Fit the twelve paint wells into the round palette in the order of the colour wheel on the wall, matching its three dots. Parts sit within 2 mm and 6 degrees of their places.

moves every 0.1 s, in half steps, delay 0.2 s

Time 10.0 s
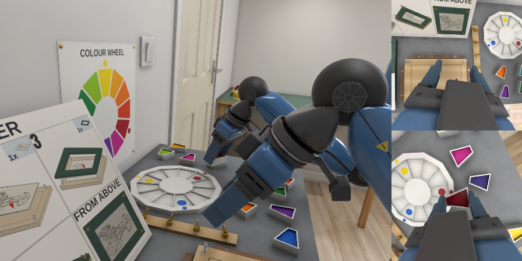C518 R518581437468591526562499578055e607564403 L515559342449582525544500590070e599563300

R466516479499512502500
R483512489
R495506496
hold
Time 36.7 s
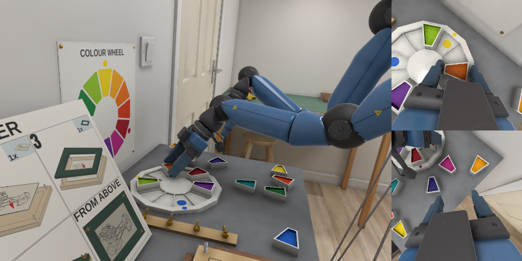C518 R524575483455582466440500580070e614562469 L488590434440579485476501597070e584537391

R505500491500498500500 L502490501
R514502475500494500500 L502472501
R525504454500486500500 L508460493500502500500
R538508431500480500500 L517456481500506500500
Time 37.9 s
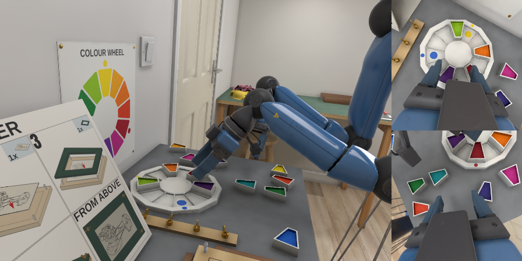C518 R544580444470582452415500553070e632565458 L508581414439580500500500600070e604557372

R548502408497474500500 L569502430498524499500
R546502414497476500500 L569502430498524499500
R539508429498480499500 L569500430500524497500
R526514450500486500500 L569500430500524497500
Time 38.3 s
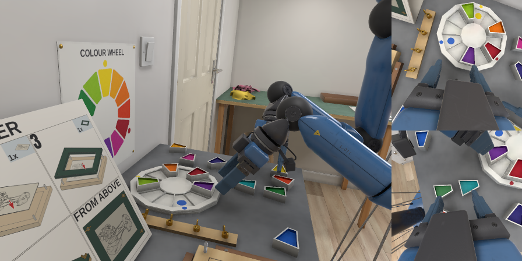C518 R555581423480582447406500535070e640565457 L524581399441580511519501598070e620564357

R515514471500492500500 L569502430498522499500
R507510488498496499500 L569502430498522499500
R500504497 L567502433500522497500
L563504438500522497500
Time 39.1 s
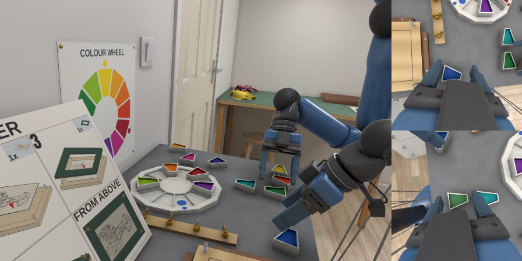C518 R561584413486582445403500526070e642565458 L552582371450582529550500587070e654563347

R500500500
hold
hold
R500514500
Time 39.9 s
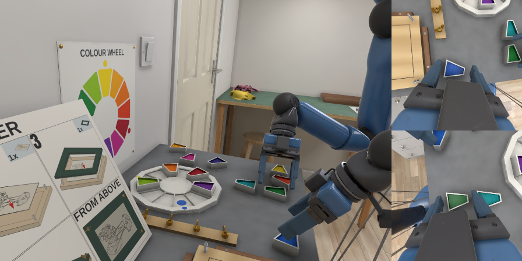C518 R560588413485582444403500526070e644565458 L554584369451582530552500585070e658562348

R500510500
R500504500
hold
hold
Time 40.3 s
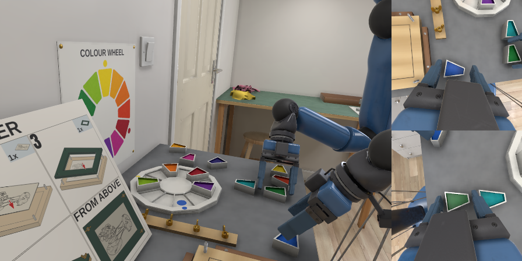C518 R561592413485582444403500526070e645565458 L554584369451582530552500585070e658562348

R500500500500500500474
hold
hold
hold
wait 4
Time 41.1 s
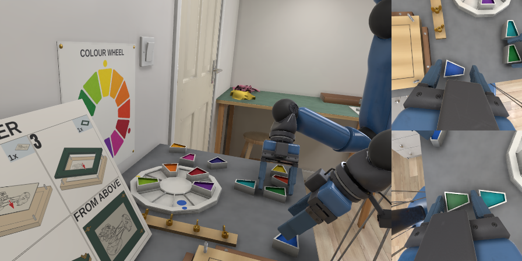C518 R560592413485582444403500526066e645565458 L554584369451582530552500585070e658562348

hold
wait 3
R500486500
R498470499
R491458498500506500500
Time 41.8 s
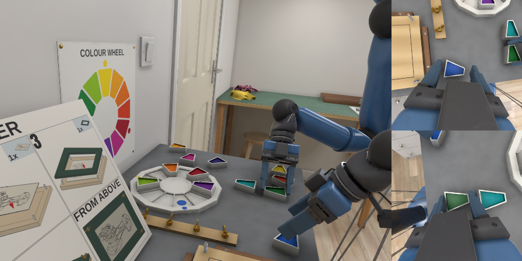C518 R560592413485582444403500526055e645565458 L554584369451582530552500585070e658562348

R483456499500514500500
R470466497500522500500
R459478494500530500500
R454490495500536500500
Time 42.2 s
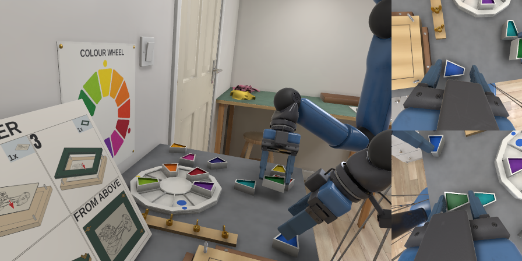C518 R558583413481582446406500533055e642565458 L554584369451582530552500585070e658562348

R451496495500538500500
R450498496500538500500
R451498495499538502500
R451498495499538502500
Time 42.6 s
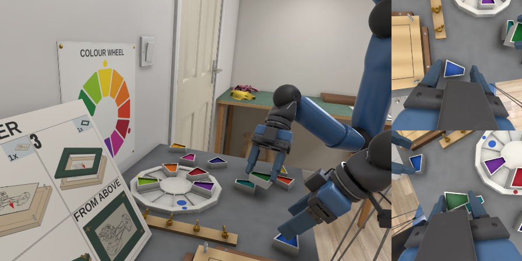C518 R547581412467582453418500557055e638565457 L554584369451582530552500585070e658562348

R451500495500538500500
R451500495500538500500
R451498495502538501500
R451498495502536501500
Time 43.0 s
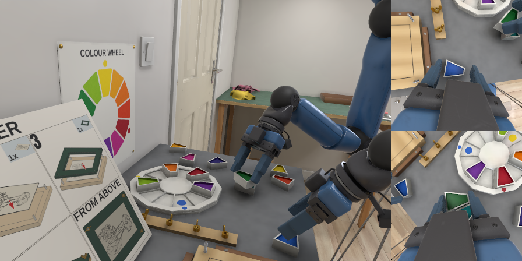C518 R536581411455582464438500578055e633565456 L554584369451582530552500585070e658562348

R451500495500536500500
R451498495499538502500
R451498495499538502500
R451498495500538500500
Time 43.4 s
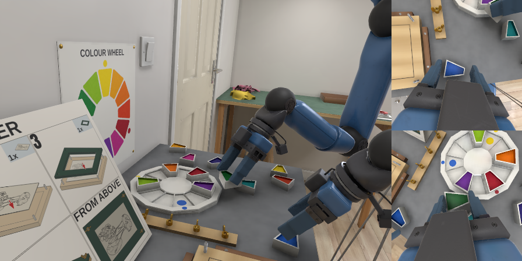C518 R525581410447582479463500593055e625565452 L554584369451582530552500585070e658562348

R451498495500538500500
R451498495500538500500
R451498495500538500500
R451498495500538500500
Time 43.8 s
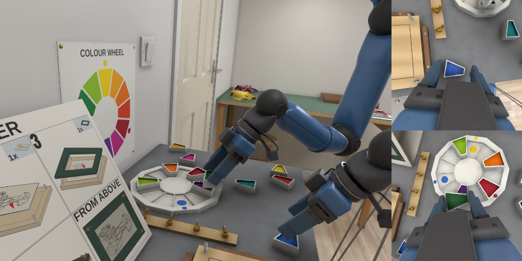C518 R514581409442582495491500600055e615562446 L554584369451582530552500585070e658562348

R451498495500536500500
R451498495500536500500
R451498495500538500500
R452498493500538500500
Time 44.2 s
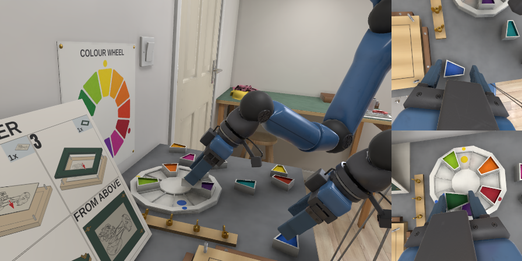C518 R503581408444582512520500598055e604558439 L554584369451582530552500585070e658562348

R452498493499536502500
R451498495499536502500
R451498495500538500500
R454498495500536500500
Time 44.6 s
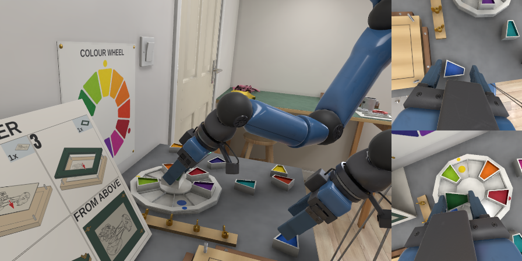C518 R492581406449582527547500588055e591549431 L554584369451582530552500585070e658562348

R458500495500530500500
R470506497500522500500
R481510498500516500500
R493510499
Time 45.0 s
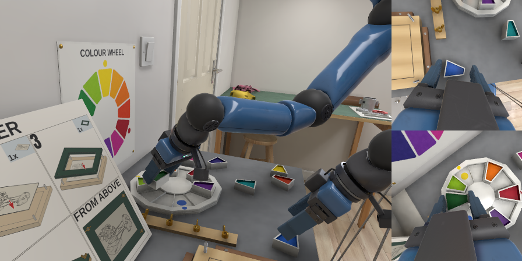C518 R483581405457582539567500575055e577535423 L554584369451582530552500585070e658562348

R498504499
hold
hold
R500500500
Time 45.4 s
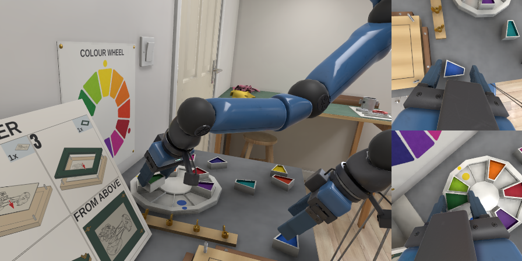C518 R480583405460582542572500570055e573529420 L554584369451582530552500585070e658562348

R500502500 L500502500
R500512500 L501514498
R500522500 L501526498498498499500
R500524500 L501530498
R500520500 L500524500500500500500
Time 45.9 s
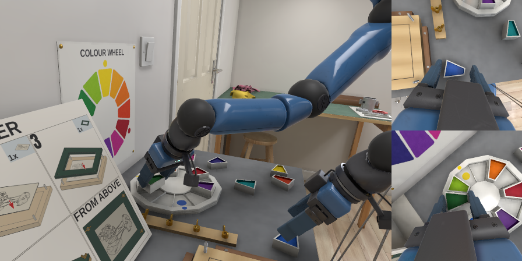C518 R480584405460582542572500570055e573529420 L554585368451582530552500585070e659562348

R500516500 L500518500
R500512500 L500510500
R500506500 L500504500
hold
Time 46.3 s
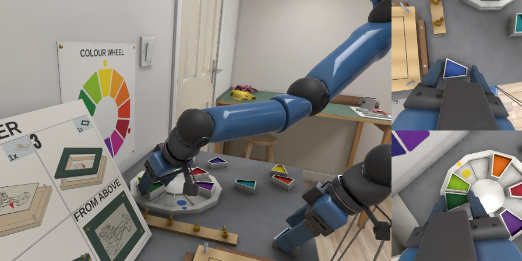C518 R480589405460582542572500570055e572528420 L554591368451582529552500586070e660562348

hold
R502502501500502500515 L500500500500500500474
hold
R501502498500500500500
hold
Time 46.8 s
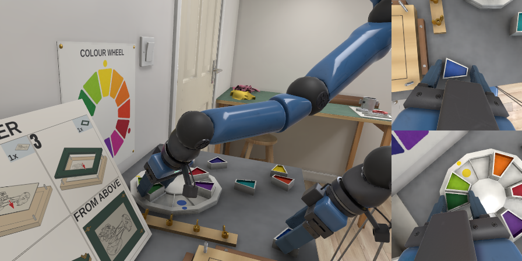C518 R480590405460581542572500569055e572527420 L554592368451582529552500586070e660562348

hold
hold
hold
hold
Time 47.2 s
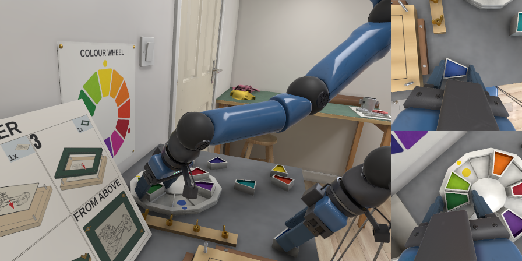C518 R480590405460581542572500569070e572527420 L554592368451582529552500586055e660562348

R502480501 L500486500
R502464504 L499470502
R505458516500496500500 L485458509500494500500
R511460534500492500500 L467454517500486500500
R520476559502488501500 L444456530500478500500
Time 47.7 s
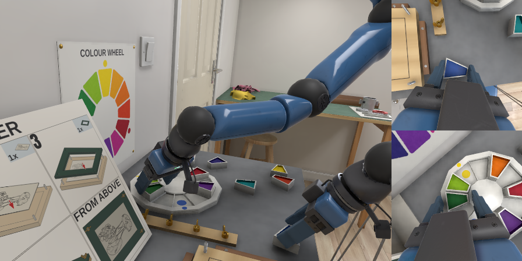C518 R480586405460581542572500570070e573529420 L554589368451582529552500586055e659562348

R527492579502484501500 L424462542500470500500
R531500590502480501500 L412478548500466500500
R533502594503478502500 L408492550500464500500
R534502597503478502500 L406498549500462500500
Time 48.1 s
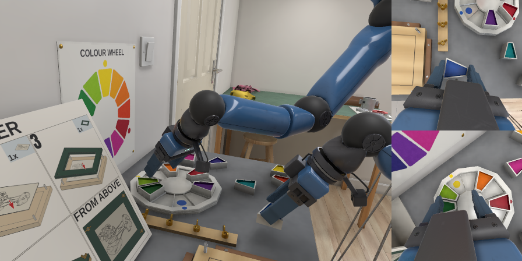C518 R485581417456581538565500576070e582542430 L542579375447582521537500593055e644565347

R535500595502480501500 L408498547502462501500
R533500594502480501500 L409500549502464501500
R532500593500478503500 L409502549500464500500
R533502589500480503500 L413506547499466502500
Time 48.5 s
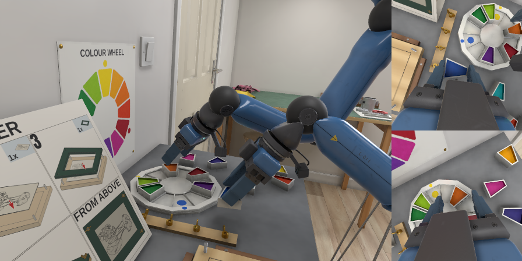C518 R492581438449580531552500586070e595555443 L521579386443582505509500600055e621564354

R529502580503484502500 L423512541499468502500
R522508560502488501500 L442516529500476500500
R515514537502492501500 L462518516500486500500
R507512518502496501500 L482514507502494501500
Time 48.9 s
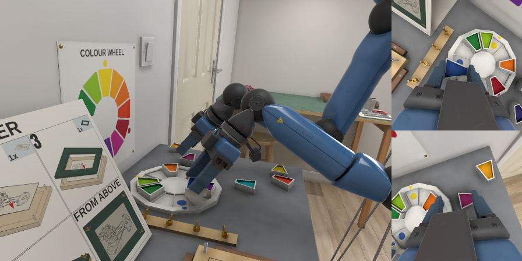C518 R499581457443579523538500592070e607561453 L502580396444582489482501598055e602558366

R504506505 L494508501
R501502498
hold
hold
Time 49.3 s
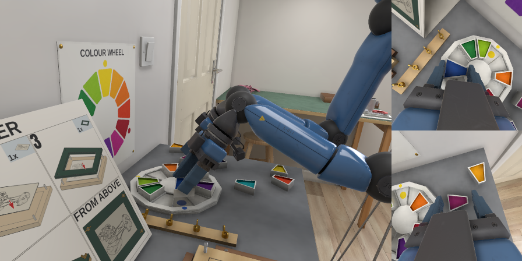C518 R501584462442579521534500594070e611562455 L497583399444582486476500597055e598555369

hold
R500514500 L502512501
R499528502 L503524500498498499500
R500530500 L501526498
R500524500 L500520500500500500500
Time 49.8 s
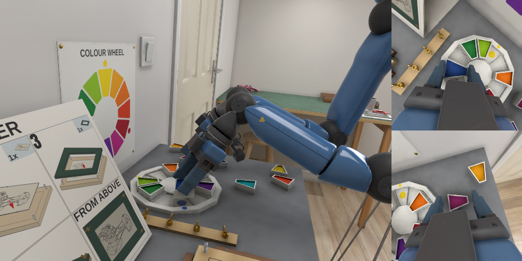C518 R501585462442579521534500594070e611562455 L497584399444582486476500597055e598555369

R500518500 L500516500
R502510501 L500512500
R503504500
hold
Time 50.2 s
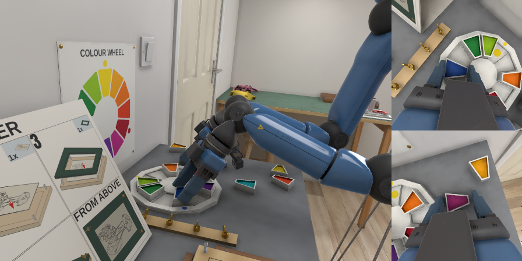C518 R501590462442579521534500594070e613562455 L497589398445582485475501597055e598556369

R500500500
hold
R500500500498500499474 L502502501500500500515
hold
hold
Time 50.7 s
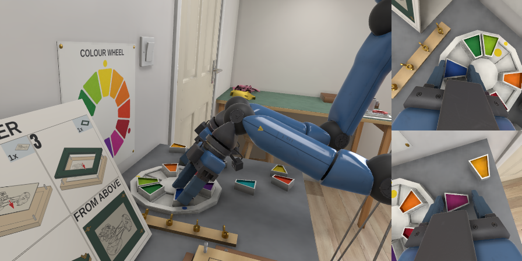C518 R501591462442579521534500594070e613562455 L497590398445582485475500597055e599556369

hold
hold
hold
hold
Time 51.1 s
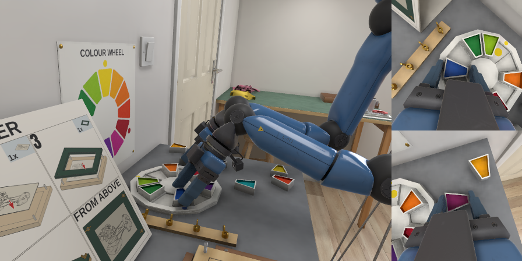C518 R501591462442579521534500594056e613562455 L497590399445582485475501597067e599556369

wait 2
R500486500 L500482500
R500472500500498500500 L501464498500502500500
R501458496500494500500 L506456502500506500500
R503454490500488500500 L515460507500512500500
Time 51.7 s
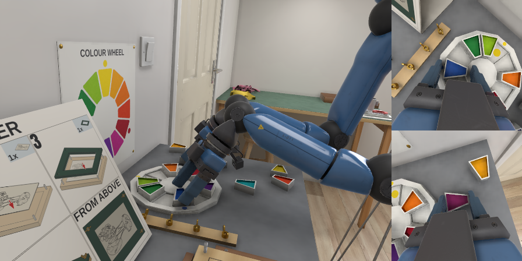C518 R501589462442579521534500594055e613562455 L497588399445582486475500597070e599556369

R504464485502478501500 L524476511500522500500
R505480481502470501500 L532492514499530502500
R507490478500466500500 L536500515499534502500
R508496476500464500500 L538500519500536500500
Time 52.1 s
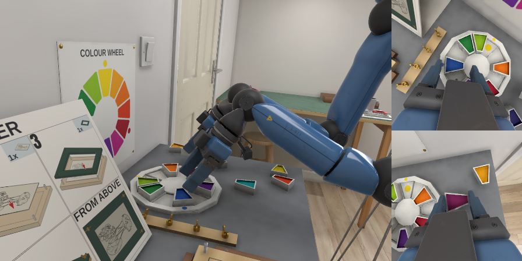C518 R501582460440579515525500597055e612562455 L500581400443582491485500599070e600557368

R507500475500464500500 L538500519500536500500
R507500475498464499500 L539500518502538501500
R507500475500464500500 L538500517502538501500
R507500475500464500500 L538500517500536500500
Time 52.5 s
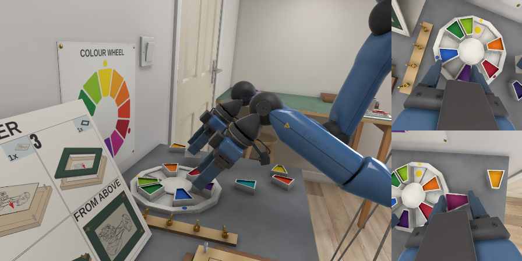C518 R503581455438579499498500600055e614563456 L509581404442582506512501599070e608560364

R508500476500464500500 L539500518500536500500
R508498476500464500500 L538500519500536500500
R507498475498464499500 L537500518500536500500
R507498475498464499500 L538500517502536501500
